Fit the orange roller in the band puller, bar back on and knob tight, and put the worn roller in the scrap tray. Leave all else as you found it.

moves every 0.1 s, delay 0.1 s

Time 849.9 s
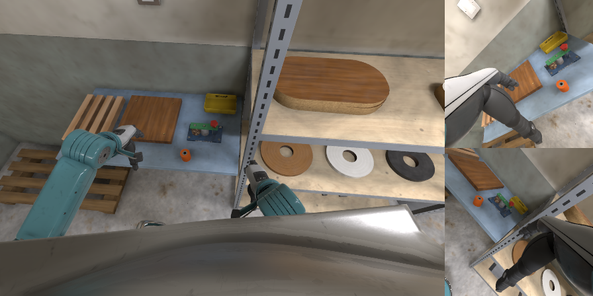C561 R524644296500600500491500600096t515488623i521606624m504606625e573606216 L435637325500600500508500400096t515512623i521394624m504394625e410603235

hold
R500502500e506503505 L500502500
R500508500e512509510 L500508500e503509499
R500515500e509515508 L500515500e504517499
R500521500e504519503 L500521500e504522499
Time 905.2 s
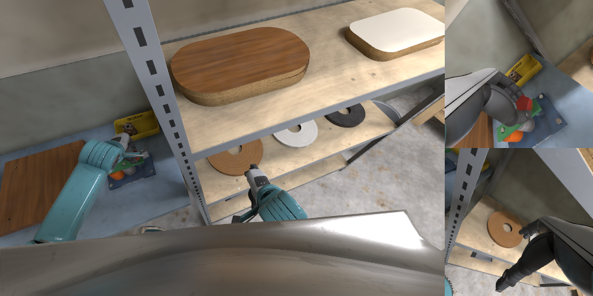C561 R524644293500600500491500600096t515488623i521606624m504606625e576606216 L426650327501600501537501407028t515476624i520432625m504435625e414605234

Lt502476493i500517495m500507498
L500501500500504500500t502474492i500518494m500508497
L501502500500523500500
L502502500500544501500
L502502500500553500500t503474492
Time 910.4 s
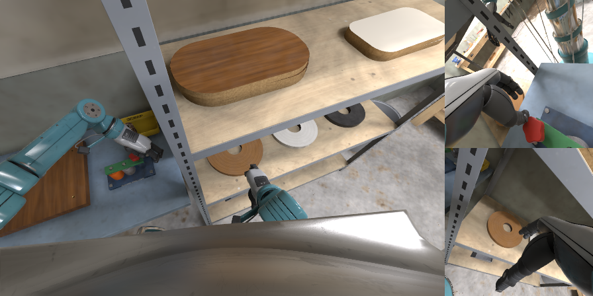C561 R524644293500600500491500600096t515488623i521606624m504606625e576606216 L438651324500600500401500511034t514472623i521423625m504423625e398585265

L487503498500489500500t506508502
L486502502500489500500t503511502
L486502507500489500500t499513502
L488501512500489500500t496514502
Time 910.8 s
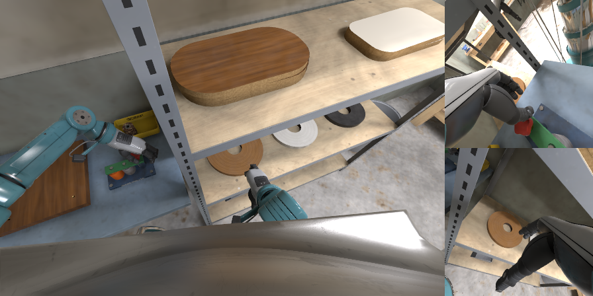C561 R524644293500600500491500600096t515488623i521606624m504606625e576606216 L433651325500600500400500495038t524476624i521423625m504423625e395585261

L491501515500490500500t493513501
L495501518501490500500t492511501
L501500519501490500500t491506500
L505499517501490500500t489500499
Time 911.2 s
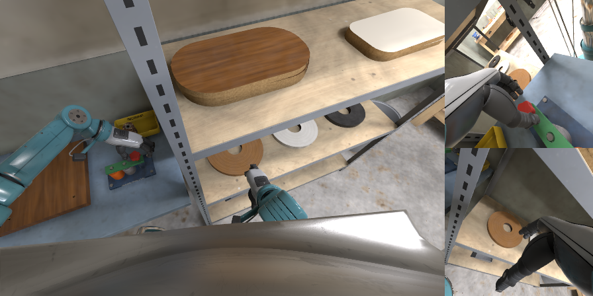C561 R524644293500600500491500600096t515488623i521606624m504606625e577606216 L431652330500600499402500479056t522494625i521423625m504423625e396585262

L509499512501490500500t489494499
L512499508501490500500t490489499
L513499503501490499500t494486499
L513499499501490499500t500485500e496501492
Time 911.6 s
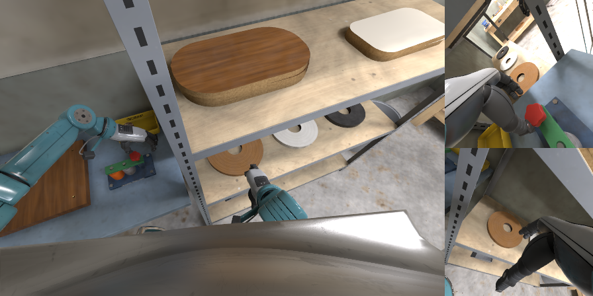C561 R524644293500600500491500600096t515488623i521606624m504606625e577606216 L434651334500600500406500465055t506493623i521423625m504423625e397586261

L510500494500490500500t506485500
L507500490500489500500t510488501
L502502488499489500500t512493501
L495503487499489500500t512500502
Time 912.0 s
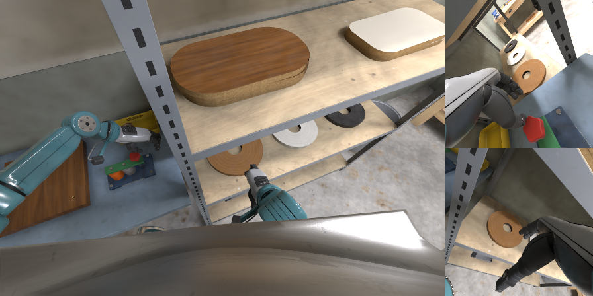C561 R524644293500600500491500600096t515488623i521606624m504606625e576606216 L437651331500600500413500452035t508473622i521423625m504423625e394586256

L489503490500489500500t512506502
L486503494500489500500t509512502
L483504499500489500500t506516502
L482503503500489500500t500518502
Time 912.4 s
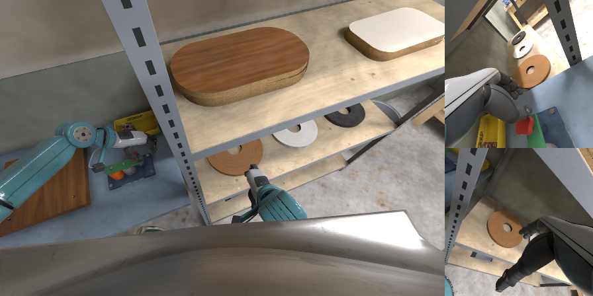C561 R524644293500600500491500600096t515488623i521606624m504606625e576606216 L434651329501600500421500438034t525473623i521423625m504423625e390586251

L482502508500490501500t495518502
L485501513500490501500t491515501
L490500516501490500500t488509500
L496500517501490500500t488501500
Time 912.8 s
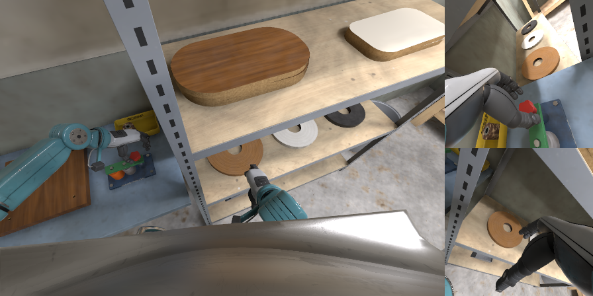C561 R524644293500600500491500600096t515488623i521606624m504606625e577606216 L428652333500600499432500427057t522495624i521423625m504423625e391586251

L502500515501490500500t490495500
L506499513501489500500t492490500
L509499509501489500500t496487500
L511499505501490500500t501485500
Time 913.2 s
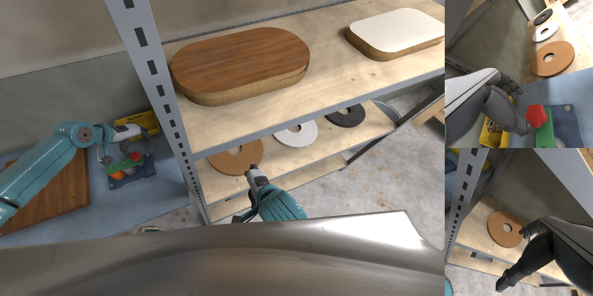C561 R524644293500600500491500600096t515488623i521606624m504606625e577606216 L429652337500600500444500417057t507495624i521423625m504423625e394588252

L512499499500490500500t506485500
L512500494500489500500t510486501
L510501490500489499500t513491501
L505503486499489499500t514498502
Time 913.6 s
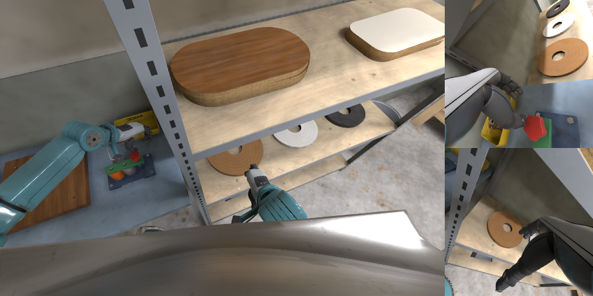C561 R524644293500600500491500600096t515488623i521606624m504606625e576606215 L433651337500600501456501410034t507472622i521423625m504423625e395590249

L497504486499489500500t514506502
L491504487499489501500t510512502
L486504490500489501500t506516502
L483504494500489501500t499518502
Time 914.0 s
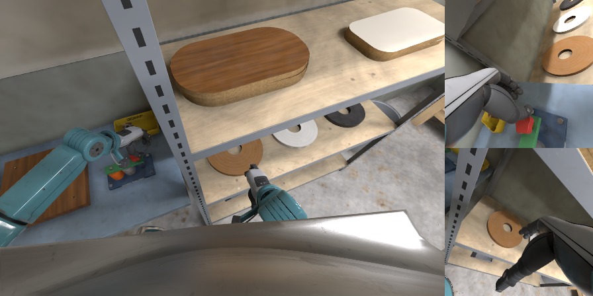C561 R524644293500600500491500600096t515488623i521606624m504606625e576606216 L431651332500600500471500404035t526473623i521423625m504423625e395592244

L481503499500489501500t496517501
L481502504500489501500t490513501
L483502509500490501500t488508500
L487501512500490500500t487500500
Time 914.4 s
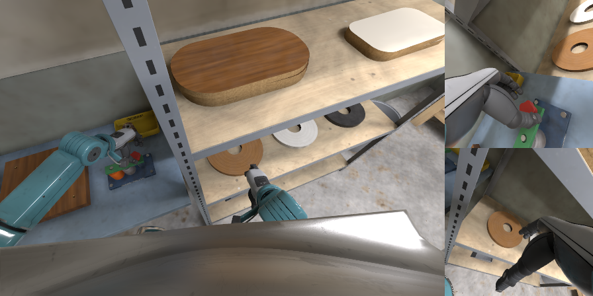C561 R524644293500600500491500600096t515488623i521606624m504606625e577606216 L425652333500600500487500401058t524496624i521423625m504423625e396594242

L493500514501490500500t490493500
L498499514501490501500t491488500
L503499512501490501500t495485500
L508499509501489500500t500484500
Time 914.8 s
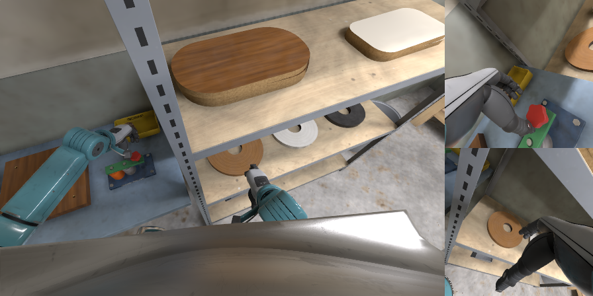C561 R524644293500600500491500600096t515488623i521606624m504606625e577606216 L423652338500600500501500400055t507493623i521423625m504423625e401596245

L511499505500489500500t505485500
L513500501500489500500t511488501
L513501495500489500500
L510502490500489500500t513501502
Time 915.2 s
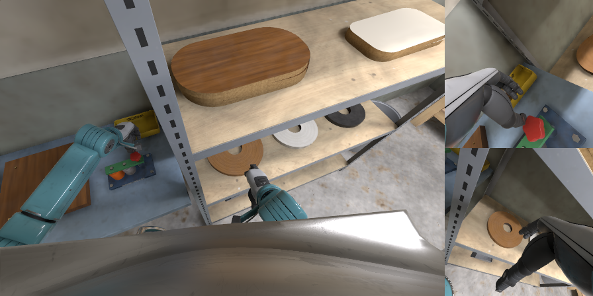C561 R524644293500600500491500600096t515488623i521606624m504606625e577606216 L426651338500600500517500401033t508471622i521423625m504423625e407600245

L504503486500489500500t512509502
L499504484500489500500t509514502
L494504484499489500500t504518502
L491504484499490500500t498521502
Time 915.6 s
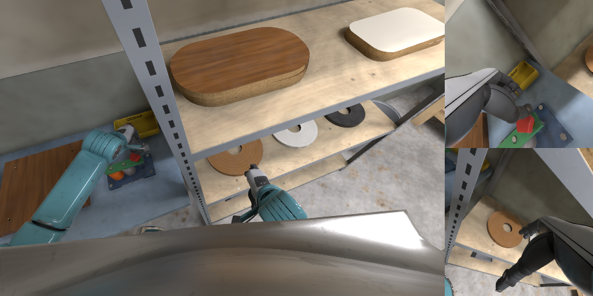C561 R524644293500600500491500600096t515488623i521606624m504606625e576606216 L427651334501600501532500405033t527472623i521423625m504423625e410603241

L494502482499494501500t495521502
L498499481t493517501
L501498488t492509500
Lt492496500
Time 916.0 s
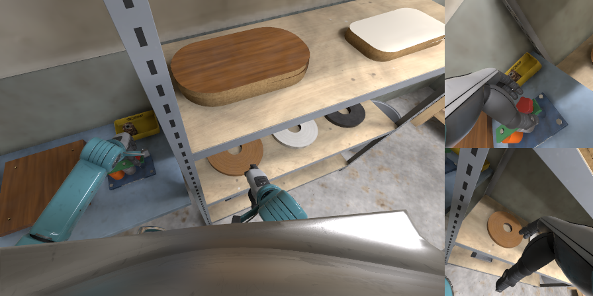C561 R524644293500600500491500600096t515488623i521606624m504606625e577606216 L426651327500600500537500407055t521493624i521423625m504423625e410603236

L501500500t494492500
Lt497491500
Lt499497500i500503500m501503500
Lt500494500i500508500m501509500
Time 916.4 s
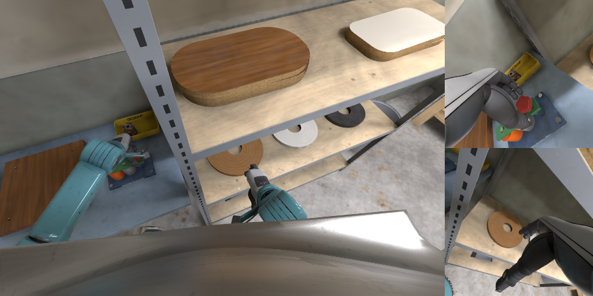C561 R524644293500600500491500600096t515488623i521606624m504606625e577606216 L426651327500600500537500407047t515485624i521423625m504423625e410603235

Lt500490500i500512500m500512500
Lt500488500i500512500m500512500
Lt500489500i500502500m500506500
Lt500495500i500503499m500501500
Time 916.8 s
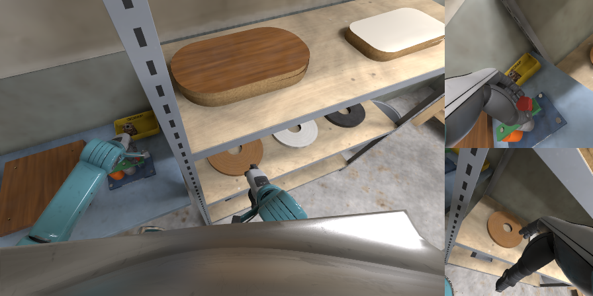C561 R524644293500600500491500600096t515488623i521606624m504606625e577606216 L426651327500600500537500407028t515477625i522431626m504435626e410603235

Lt501487497i499512497m500504498
Lt502475491i499521493m500509496
L500501499500503500500i499521493
L500500499500520500500t503473491i499523493m501511496e475487499
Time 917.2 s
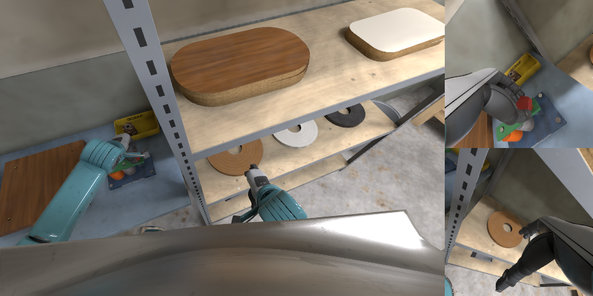C561 R524644293500600500491500600096t515488623i521606624m504606625e577606216 L426651327500600500535500407026t515475624i522432626m504436625e410603235

L501500499500538500500t503472490i498524492m501511496
L501500499500546500500t503469488i498526491m501512495
L501500499499546499500t503465486i498528490m500513495
L500500499499538499500t503464485i499530489
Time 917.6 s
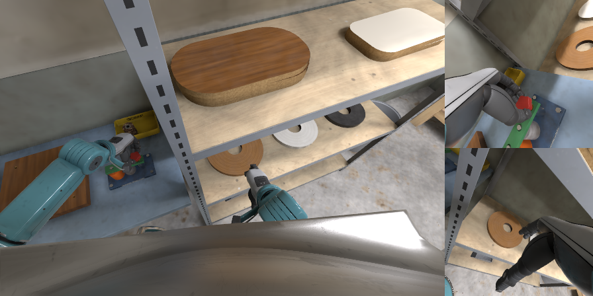C561 R524644293500600500491500600096t515488623i521606624m504606625e577606216 L426651327499600500475500403025t516474624i521432626m504437625e392591239

L500500498500530499500
L500500498500526500500i498528489
L500500499500525500500t503467487i494523491
L500500499499525500500t502471489i493521492m502512495
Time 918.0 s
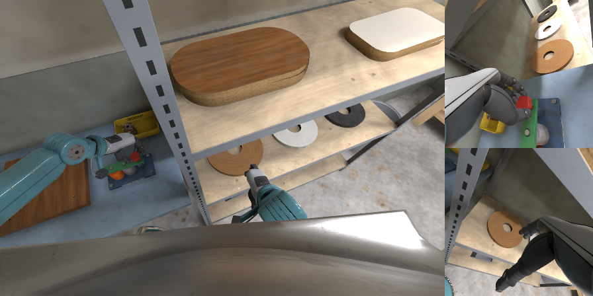C561 R524644293500600500491500600096t515488623i521606624m504606625e577606216 L426651327500600501439500421022t517474624i525435626m503437625e386583245

L499500499499525500500t501473491i495520493m502511496
L499500499499525500500t499475492i497520493m502509496
L500500499500525500500t497477492i498520493
L500500498500526500500t496478493i498519494m502508497
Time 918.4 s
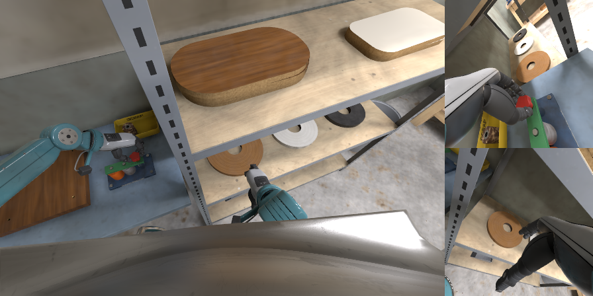C561 R524644293500600500491500600096t515488623i521606624m504606625e577606216 L426651327500600501415500447022t520473624i522433626m503438625e387581251

L500500498499526500500t495479494
L500500498499526500500t494479493i498520493
L500500498499525500500
L500500497499519501500t492479493
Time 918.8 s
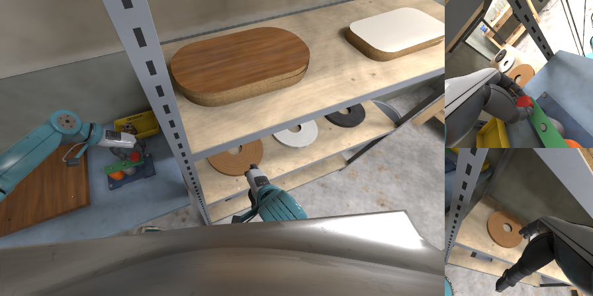C561 R524644293500600500491500600096t515488623i521606624m504606625e576606215 L426651328501600500402501481022t522473624i522433626m503439625e392582260

L500500497500513501500t490478493i498521493
L500500497500510501500t489477492m502508496
L500500497499510500500
L500500499500497500500
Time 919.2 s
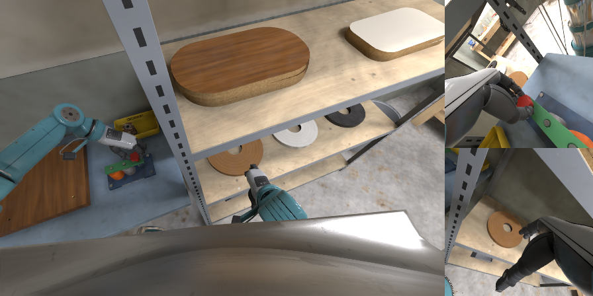C561 R524644293500600500491500600096t515488623i521606624m504606625e576606216 L426651328501600501400501495022t523473624i521433626m503439625e394582263

Lt488476491
hold
Lt488476491
hold
